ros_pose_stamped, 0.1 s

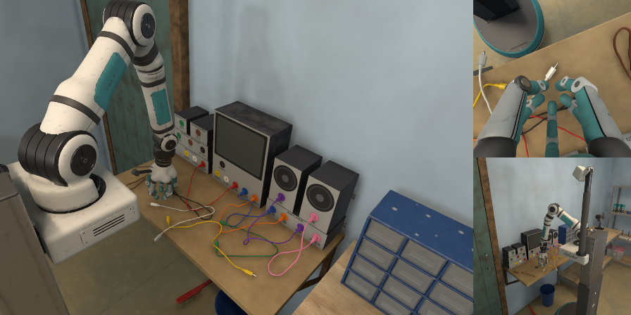R 408 188 59, -8 11 -99, 96 26 -4, 28, tips 0 -22 146, 21 -7 147, 13 18 147, -13 18 147, -21 -7 147. Base. Camera -96 -623 853, 63 55 -55, 69 -72 7
pose: {position: {x: 0.4075, y: 0.1882, z: 0.0587}, orientation: {x: -0.606, y: -0.792, z: -0.022, w: 0.065}}
gripper: {position: 0.0285}
thumb: {thumb_x: 0.0000, thumb_y: -0.0223, thumb_z: 0.1463}
index: {index_x: 0.0211, index_y: -0.0067, index_z: 0.1467}
middle: {middle_x: 0.0129, middle_y: 0.0179, middle_z: 0.1466}
ring: {ring_x: -0.0130, ring_y: 0.0181, ring_z: 0.1467}
little: {little_x: -0.0207, little_y: -0.0067, little_z: 0.1466}
base: {forward: 0.0000, left: 0.0000, turn_left: 0.000}

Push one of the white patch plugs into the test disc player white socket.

pose: {position: {x: 0.3955, y: 0.1924, z: 0.0517}, orientation: {x: -0.606, y: -0.793, z: -0.022, w: 0.065}}
gripper: {position: 0.0290}
thumb: {thumb_x: 0.0000, thumb_y: -0.0224, thumb_z: 0.1463}
index: {index_x: 0.0219, index_y: -0.0068, index_z: 0.1464}
middle: {middle_x: 0.0132, middle_y: 0.0184, middle_z: 0.1466}
ring: {ring_x: -0.0133, ring_y: 0.0176, ring_z: 0.1466}
little: {little_x: -0.0211, little_y: -0.0067, little_z: 0.1467}
base: {forward: 0.0002, left: 0.0000, turn_left: 0.000}
